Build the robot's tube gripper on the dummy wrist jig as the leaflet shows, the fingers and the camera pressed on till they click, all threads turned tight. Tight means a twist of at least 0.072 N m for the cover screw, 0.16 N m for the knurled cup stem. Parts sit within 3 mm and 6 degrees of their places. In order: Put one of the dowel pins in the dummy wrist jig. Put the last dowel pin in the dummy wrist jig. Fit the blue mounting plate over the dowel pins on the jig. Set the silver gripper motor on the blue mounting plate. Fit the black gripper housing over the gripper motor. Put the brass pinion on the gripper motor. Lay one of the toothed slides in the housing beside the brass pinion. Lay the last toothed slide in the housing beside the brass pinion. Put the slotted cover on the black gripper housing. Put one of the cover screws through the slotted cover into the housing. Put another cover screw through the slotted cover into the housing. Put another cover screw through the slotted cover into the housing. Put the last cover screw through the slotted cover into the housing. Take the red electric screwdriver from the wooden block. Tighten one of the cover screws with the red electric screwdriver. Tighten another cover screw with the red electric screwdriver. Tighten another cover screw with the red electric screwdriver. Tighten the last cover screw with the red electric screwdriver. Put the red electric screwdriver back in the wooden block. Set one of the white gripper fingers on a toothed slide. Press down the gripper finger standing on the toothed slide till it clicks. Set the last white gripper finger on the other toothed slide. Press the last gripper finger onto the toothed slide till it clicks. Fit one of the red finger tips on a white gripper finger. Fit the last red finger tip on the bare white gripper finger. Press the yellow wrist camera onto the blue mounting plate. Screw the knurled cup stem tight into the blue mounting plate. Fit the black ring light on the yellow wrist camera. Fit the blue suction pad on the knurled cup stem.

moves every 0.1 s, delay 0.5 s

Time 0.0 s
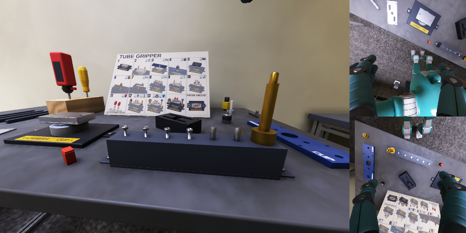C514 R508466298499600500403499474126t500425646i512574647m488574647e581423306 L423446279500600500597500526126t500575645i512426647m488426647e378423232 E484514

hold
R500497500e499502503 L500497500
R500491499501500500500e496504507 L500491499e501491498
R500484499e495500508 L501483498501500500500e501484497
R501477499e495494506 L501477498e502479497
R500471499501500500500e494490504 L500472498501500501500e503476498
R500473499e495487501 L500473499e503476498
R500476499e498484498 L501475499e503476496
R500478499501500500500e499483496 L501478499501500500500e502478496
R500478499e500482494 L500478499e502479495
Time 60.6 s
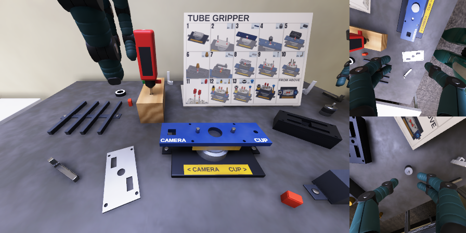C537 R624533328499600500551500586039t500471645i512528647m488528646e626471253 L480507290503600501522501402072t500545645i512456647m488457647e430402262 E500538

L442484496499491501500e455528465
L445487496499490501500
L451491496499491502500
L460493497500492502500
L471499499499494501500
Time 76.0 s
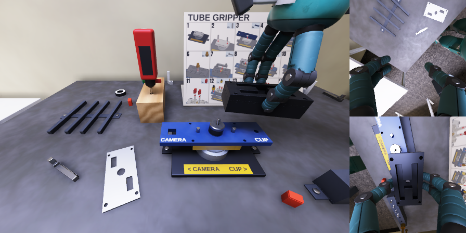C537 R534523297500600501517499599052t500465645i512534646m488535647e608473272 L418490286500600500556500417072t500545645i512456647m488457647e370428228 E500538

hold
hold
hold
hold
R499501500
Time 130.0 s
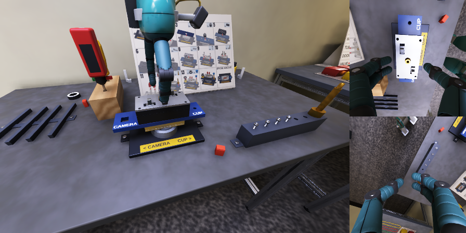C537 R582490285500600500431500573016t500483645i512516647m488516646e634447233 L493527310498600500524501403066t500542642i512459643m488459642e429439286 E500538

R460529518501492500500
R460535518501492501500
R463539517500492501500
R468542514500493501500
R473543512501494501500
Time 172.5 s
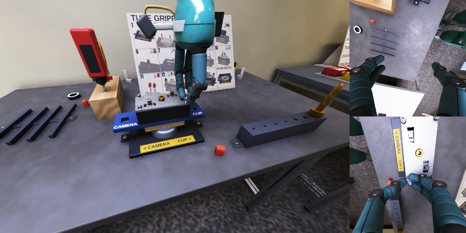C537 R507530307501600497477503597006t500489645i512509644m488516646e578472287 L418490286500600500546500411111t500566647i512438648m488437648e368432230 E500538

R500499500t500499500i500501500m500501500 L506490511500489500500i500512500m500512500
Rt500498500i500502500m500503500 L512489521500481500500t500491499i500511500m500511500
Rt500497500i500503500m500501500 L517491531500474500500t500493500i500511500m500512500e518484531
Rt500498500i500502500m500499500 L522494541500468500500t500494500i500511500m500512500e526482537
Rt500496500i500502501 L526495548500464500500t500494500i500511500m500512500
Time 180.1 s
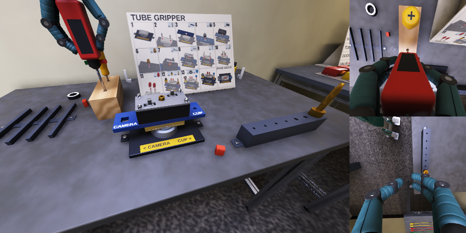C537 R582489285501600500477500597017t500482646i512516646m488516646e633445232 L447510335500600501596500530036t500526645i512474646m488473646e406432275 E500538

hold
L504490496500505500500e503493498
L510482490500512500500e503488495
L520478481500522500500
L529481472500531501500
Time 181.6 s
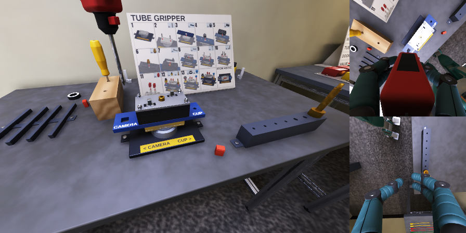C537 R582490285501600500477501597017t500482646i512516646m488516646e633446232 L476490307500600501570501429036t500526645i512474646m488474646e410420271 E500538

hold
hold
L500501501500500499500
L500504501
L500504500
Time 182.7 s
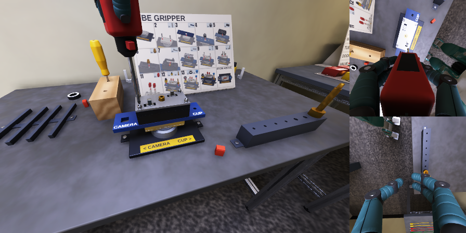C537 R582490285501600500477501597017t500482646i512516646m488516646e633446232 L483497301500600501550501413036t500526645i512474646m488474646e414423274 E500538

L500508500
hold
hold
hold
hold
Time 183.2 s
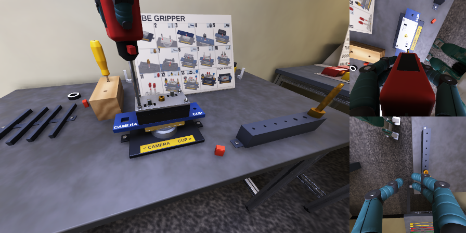C537 R582490285501600500477500597017t500482646i512516646m488516646e633446232 L483498301501600502549501413035t500526644i512474646m488473646e414423275 E500538

hold
hold
hold
L499507499
hold
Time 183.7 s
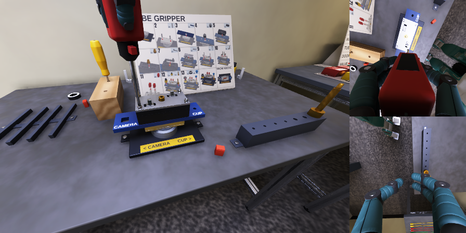C537 R582490285501600499477501597017t500482646i512516646m488516646e633446233 L483498301501600502550501413035t500526644i512474646m488473646e414424275 E500538

hold
hold
L499507499
hold
L499507500
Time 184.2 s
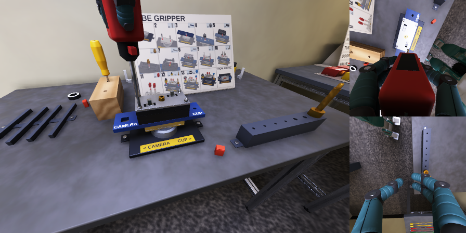C537 R582490285501600500477501597017t500482646i512516646m488516646e633446233 L483498301501600502550501413035t500526644i512474646m488473646e414424275 E500538

hold
hold
hold
hold
hold
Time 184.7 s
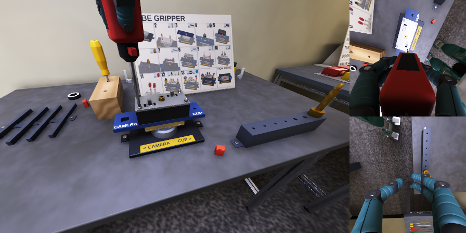C537 R582490285501600500477501597017t500482646i512516646m488516646e633446233 L483499301500600502549501413035t500526644i512474646m488473646e414424275 E500538

hold
hold
Lt500471488i500525491m500525491
L499507500
hold
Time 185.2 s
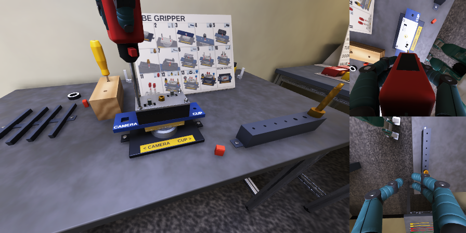C537 R582490285501600500477501597017t500482646i512516646m488516646e633446233 L483499301500600502550501413035t500526644i512474646m488473646e414424275 E500538

hold
hold
hold
hold
hold
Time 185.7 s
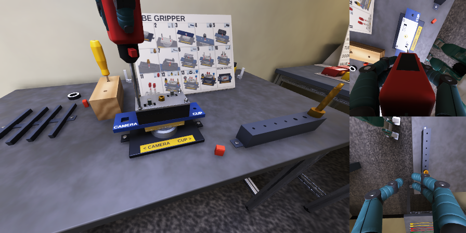C537 R582490285501600500477500597017t500482646i512516646m488516646e633446233 L483499301500600502549501413035t500526644i512474646m488474646e414424275 E500538

hold
L500506500
hold
hold
L500504500500500500500
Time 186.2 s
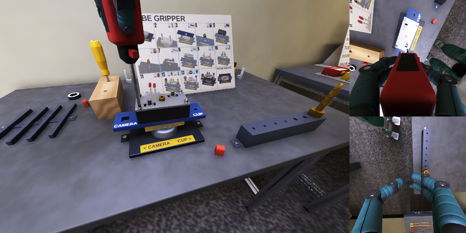C537 R582490285501600500477500597017t500482646i512516646m488516646e633446233 L483499301500600501551501414035t500526644i512473646m488474646e414424275 E500538

L500502500500496500500
L500501500499493500500e503496499
L500500500499491500500
L500499500500493500500
L500497500500495500500
L500495500
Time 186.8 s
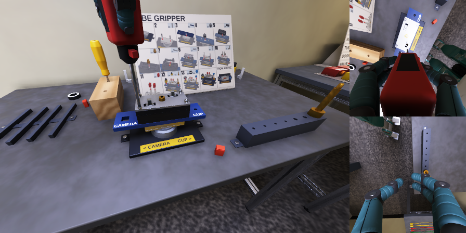C537 R582490285501600500477501597017t500482646i512516646m488516646e633446233 L483499301500600502552501415035t500526644i512473646m488474646e414424275 E500538

L501491501
L506484505500502500500
L513480512500504500500
L526483522500506500500
L536490531500508500500
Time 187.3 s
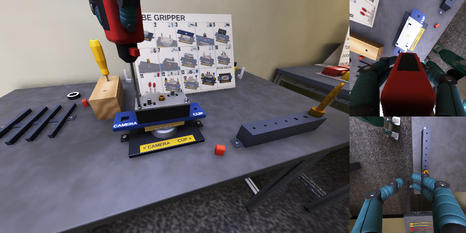C537 R582489285501600500477500597017t500482646i512516646m488516646e633445232 L483498300500600501563501423036t500526644i512474646m488474646e415422274 E500538

L536500532500508500500
L531507527500507500500e538512512
L520512518501505500500e526510508
L510513509501503500500e513508505
L503510504
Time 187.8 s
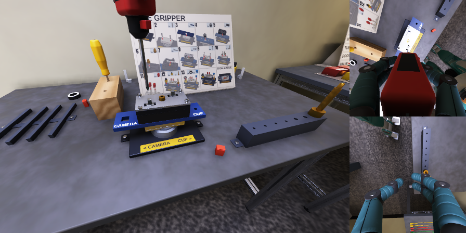C537 R582489285501600500477500597017t500482646i512516646m488516646e634445232 L489491306500600501559501420036t500526644i512474646m488474646e421421276 E500538

hold
hold
hold
L501501498501500499500
L501502496
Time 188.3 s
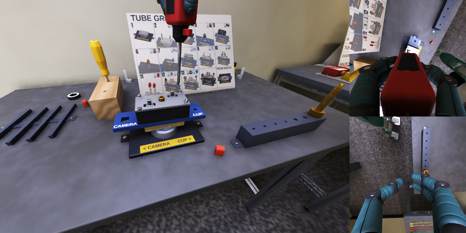C537 R582490285501600500477501597017t500482646i512516646m488516646e633446232 L503495318500600501550501413035t500526644i512474646m488474646e438427282 E500538

L500502497501500499500
L500502499
L500503500
L500504500
L500505500
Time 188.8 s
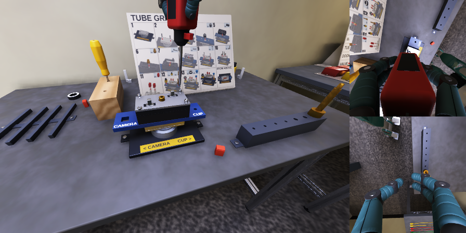C537 R582490285501600500477500597017t500482646i512516646m488516646e633446232 L503496318500600502550501413035t500526644i512474646m488474646e438427282 E500538

L500505500
L500505499
L499506499
L499506500
hold
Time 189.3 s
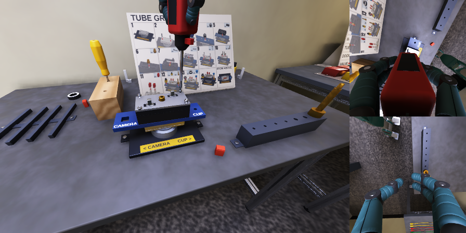C537 R582490285501600500477500597017t500482646i512516646m488516646e633446232 L504497317501600503550502413035t500526644i512474646m488474646e437428282 E500538

hold
hold
hold
hold
hold
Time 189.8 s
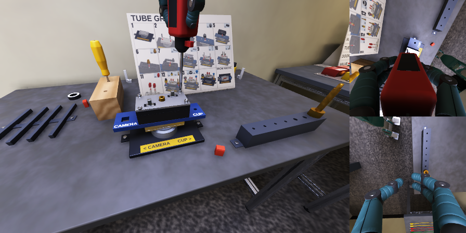C537 R582490285501600500477501597017t500482646i512516646m488516646e633446233 L504498317502600503550502413035t500526644i512474646m488474646e437428282 E500538

L499506500
hold
hold
hold
hold
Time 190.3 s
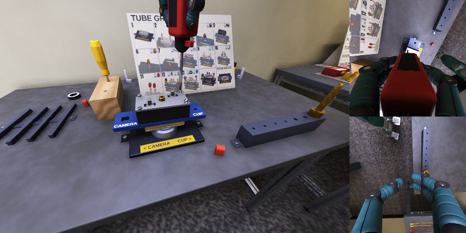C537 R582490285501600500477501597017t500482646i512516646m488516646e633446233 L504498318502600503550502413035t500526644i512474646m488474646e437428282 E500538

hold
hold
hold
L500505500
hold
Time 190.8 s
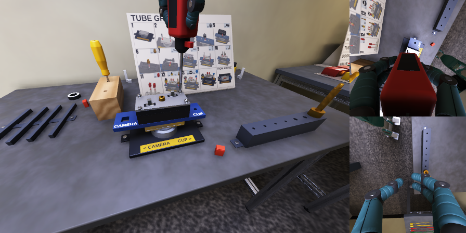C537 R582490285501600500477501597017t500482646i512516646m488516646e633446233 L504499318502600503550502413035t500526644i512474646m488474646e437428283 E500538

hold
L499505500
hold
hold
hold
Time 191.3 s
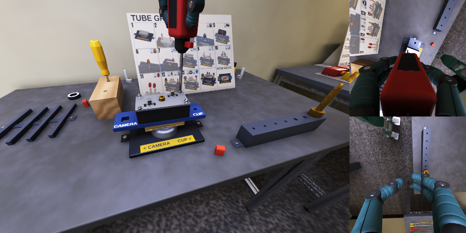C537 R582490285501600500477500597017t500482646i512516646m488516646e633446232 L504499318502600503550502413035t500526644i512474646m488474646e437428283 E500538

L499505500
hold
hold
hold
L500506500
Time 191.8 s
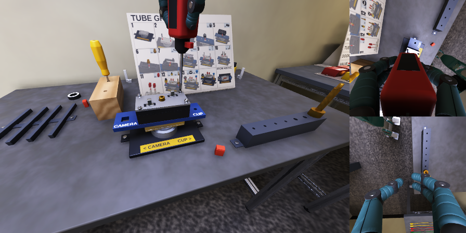C537 R582490285501600500477500597017t500482646i512516646m488516646e633446232 L504499318502600503550502413035t500526644i512474646m488474646e437428283 E500538

hold
hold
hold
hold
hold
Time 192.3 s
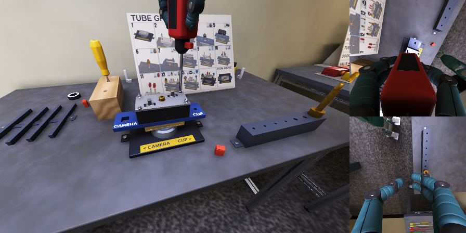C537 R582490285501600500477500597017t500482646i512516646m488516646e633446232 L504499318502600503550502413035t500526644i512474646m488474646e437428283 E500538

hold
hold
hold
hold
hold
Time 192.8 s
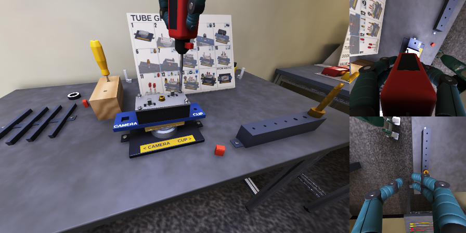C537 R582490285501600500477500597017t500482646i512516646m488516646e633446232 L504499318502600503550502413035t500526644i512474646m488474646e437429283 E500538

hold
hold
hold
hold
hold
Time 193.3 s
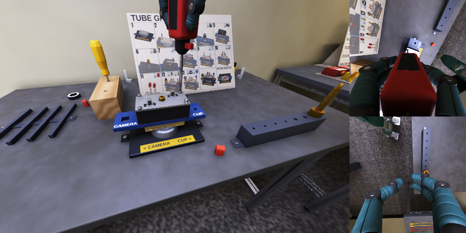C537 R582490285501600500477500597017t500482646i512516646m488516646e633446232 L504499318502600503550502413035t500526644i512474646m488474646e437429283 E500538

hold
hold
hold
hold
hold
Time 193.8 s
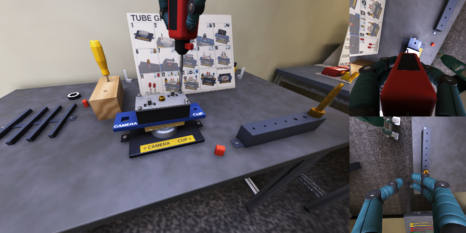C537 R582490285501600500477500597017t500482646i512516646m488516646e633446232 L504499318502600503550502413035t500526644i512474646m488474646e437429283 E500538

Li500526490m500524492
hold
L500503500499500500500
L501502500499496500500
L501501500500493501500
